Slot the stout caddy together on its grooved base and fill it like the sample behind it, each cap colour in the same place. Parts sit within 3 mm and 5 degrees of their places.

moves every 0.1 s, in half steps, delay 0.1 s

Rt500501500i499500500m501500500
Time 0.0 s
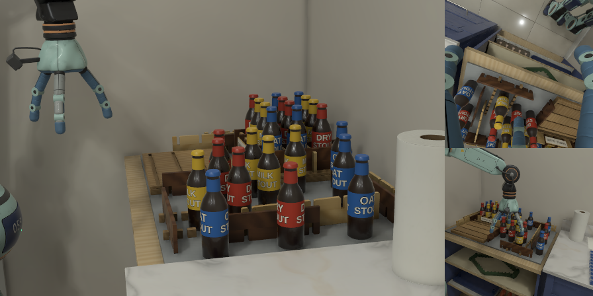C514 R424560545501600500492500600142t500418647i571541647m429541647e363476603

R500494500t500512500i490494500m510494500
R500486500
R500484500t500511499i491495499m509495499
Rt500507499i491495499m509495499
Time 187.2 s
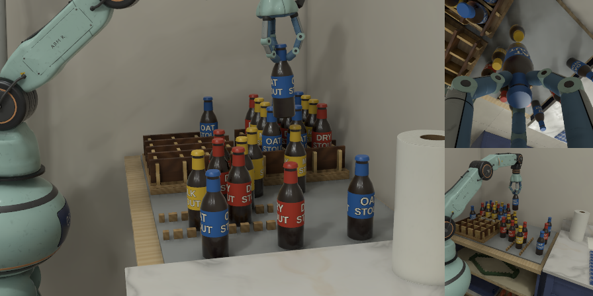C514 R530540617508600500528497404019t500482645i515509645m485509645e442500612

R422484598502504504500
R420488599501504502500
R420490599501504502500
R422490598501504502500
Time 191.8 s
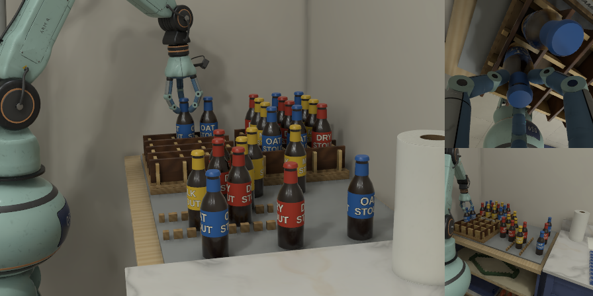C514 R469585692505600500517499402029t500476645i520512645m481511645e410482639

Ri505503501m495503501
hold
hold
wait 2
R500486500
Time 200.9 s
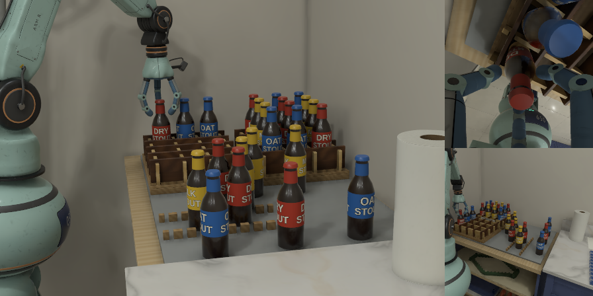C514 R452585689501600500517499402050t500467647i529517647m471517647e402478634

R503442496
R508430488
R530432464500504500500
R551446439500510500500
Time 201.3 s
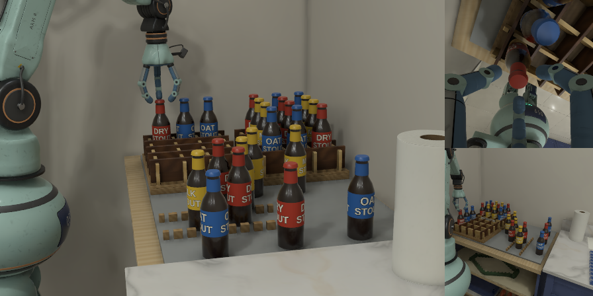C514 R453574688501600500517500402050t500467647i529517647m471517647e398476630

R568466420501514502500
R579484408500518500500
R582500402500522500500
R582506402500522500500
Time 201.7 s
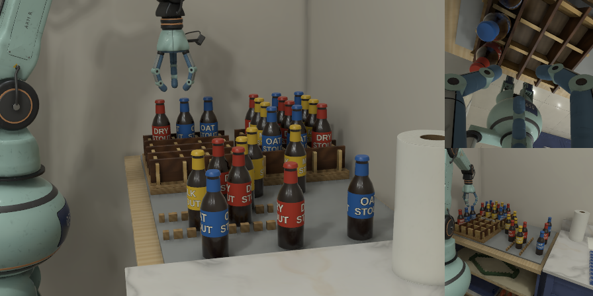C514 R467565672501600501507501400050t500467647i529517647m472517647e399475624

R582512402497524499500
R585514399497526499500
R583514399499526498500
R583514399499524498500
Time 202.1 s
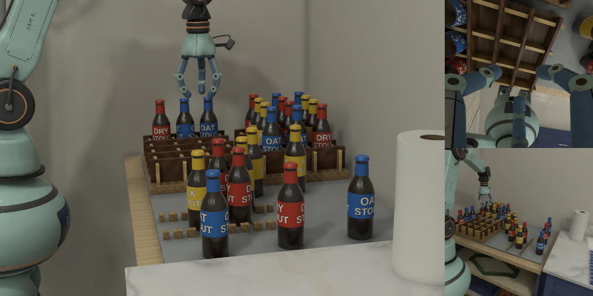C514 R485567650500600501489501401050t500467647i529517647m472517647e408477621

R584518401499522498500
R583522404499520498500
R577524409499518498500
R567528420499514498500
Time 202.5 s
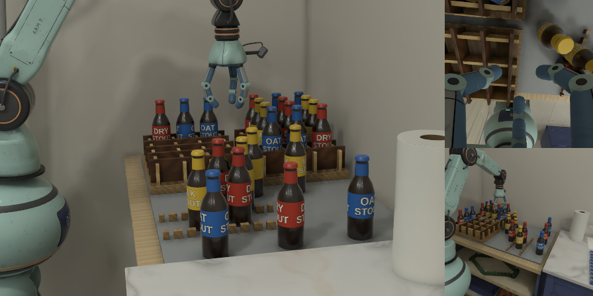C514 R503571629501600501473501404050t500467647i529517647m472517647e421483616

R544532448497508499500
R525532473
R509520491
hold
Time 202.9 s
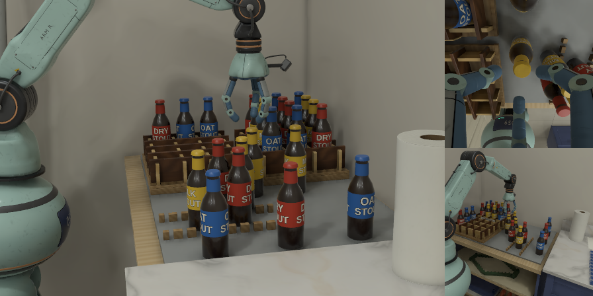C514 R514577617500600500466501406050t500467647i529517647m472517647e430490613

hold
R500500500
R500506500t500506500i495496500m506496500
R502530499t500513500i489493500m511493500
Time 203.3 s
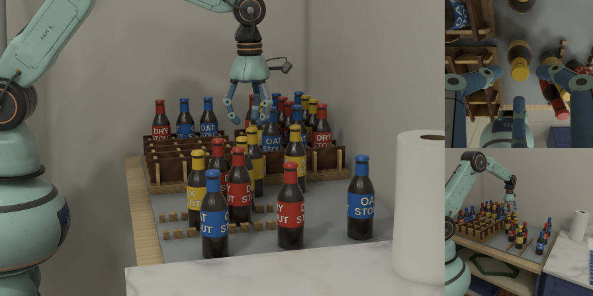C514 R514578617501600500466500406050t500467647i529517647m472517647e431490613

R503556496500502500500t500513500m511493500
R501560497t500513500i489494500m512493500
R500548500t500504499i494497498m506497498
R500528500t500513493i483490490m517490490
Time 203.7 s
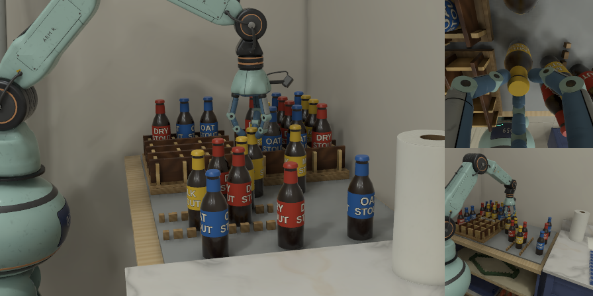C514 R515587616501600500466500406025t500480647i518510647m482510647e434492613

R500512500t500523486i472484480m528484479
Rt500529482i467481474m533481473
Rt500530481i466481472m534481471
Rt500530481i466480471m534480471
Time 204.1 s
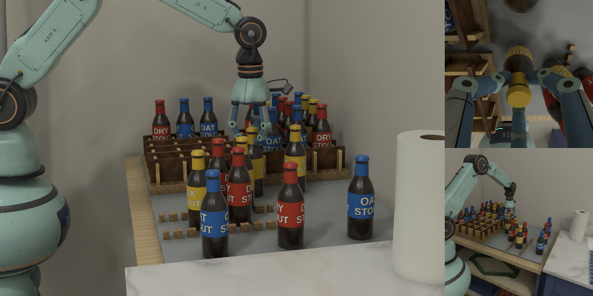C514 R515590616501600500466501406019t500482645i515509645m485509645e435493613

R499500498
R500488500
R500470500
R499446507
R494430516
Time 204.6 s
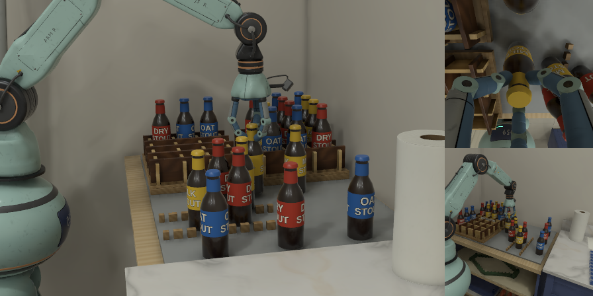C514 R515587616501600500465500406019t500482645i515509645m485508645e434492613

R485416538
R475410560
R466422580
R462438595
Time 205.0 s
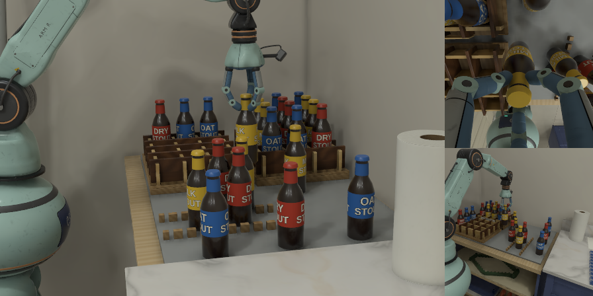C514 R511569626501600500466500406019t500482645i515509645m485508645e427487615

R460452603
R457462606
R457470606
R456476609
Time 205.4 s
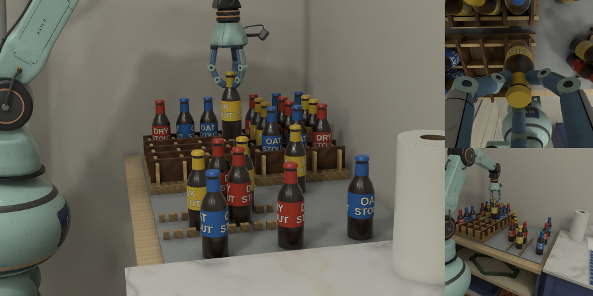C514 R501560649501600500466500406019t500482645i515509645m485508645e419483622

R458488608503500501500
R459498605
R464516589
R474532567
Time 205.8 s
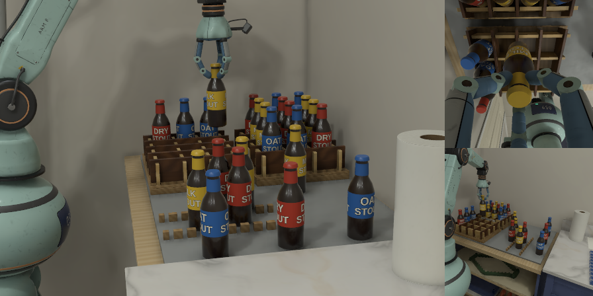C514 R492558672501600500466501406019t500482645i515509645m485508645e416483629

R485538538
R493534514
R498518501
hold
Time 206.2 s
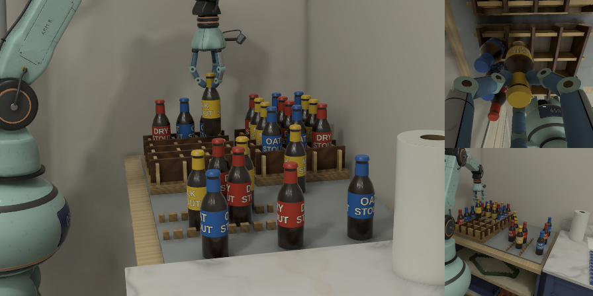C514 R489566679501600501466501406019t500482645i515509645m485508645e416484634

R499498498
hold
R500502500
R502516499i466479471m533479471
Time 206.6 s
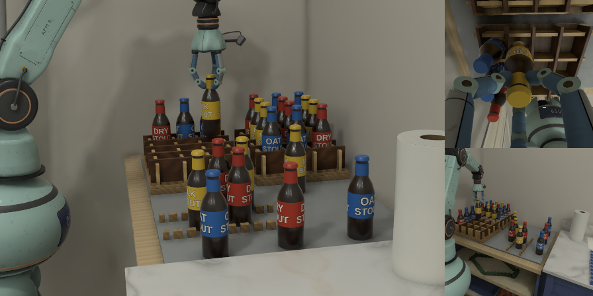C514 R489566679501600501466501406019t500482645i515509645m485508645e416484633

R501532497498500501500
R501548497
R500556500
R500552500
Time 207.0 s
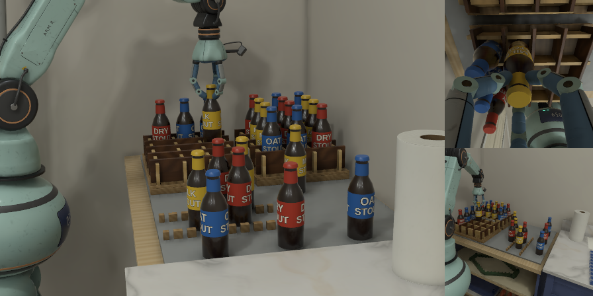C514 R489575679500600500466500406019t500482645i515509645m485508645e418485635

R500542500
R498530501
R498520501
R500510500
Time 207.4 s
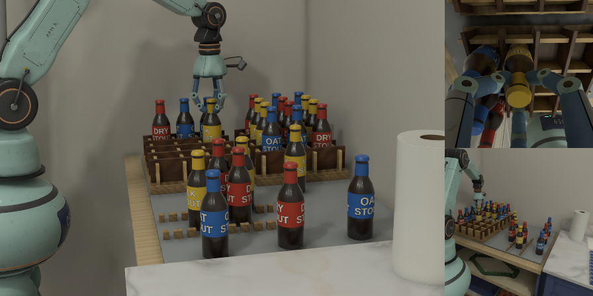C514 R489584679500600500465500406019t500482645i515509645m485508645e421487636

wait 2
R500500500t500523486i473482480m527483480
Rt500508496i490493495m510494495
Rt500499500i501500500m499500500
Rt500497500i502502500m497502500
R500502500t500496500i504503500m496502500
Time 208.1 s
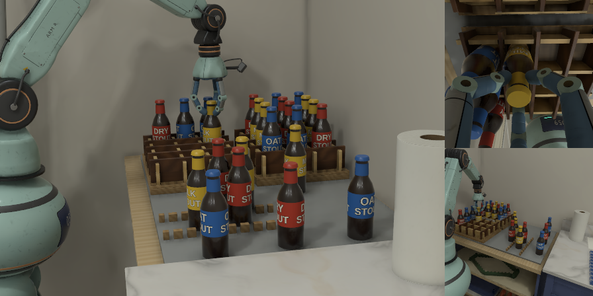C514 R489585679500600500465500406021t500480646i516509646m484509646e421488636

Rt500487500i512507500m488507500
Rm487508501
Rt500492501i508505501m491506501
Ri503502501
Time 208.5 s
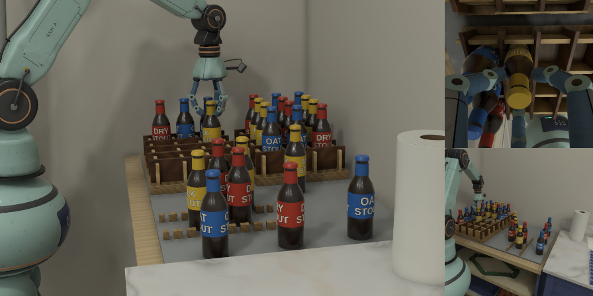C514 R489585679500600500466500406043t500470646i525515646m475514646e421488636

hold
hold
hold
R500484500
R500466500
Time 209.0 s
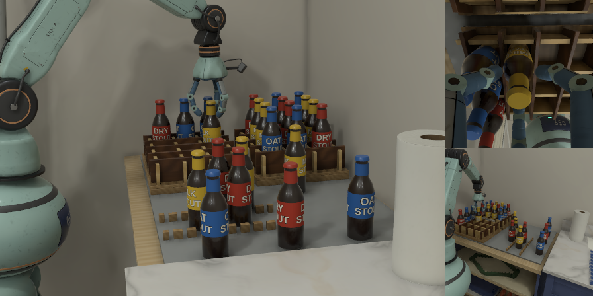C514 R489585679500600500466500406050t500467647i528517647m471517647e421488636

R498448496
R500440487
R503442459
R504456428
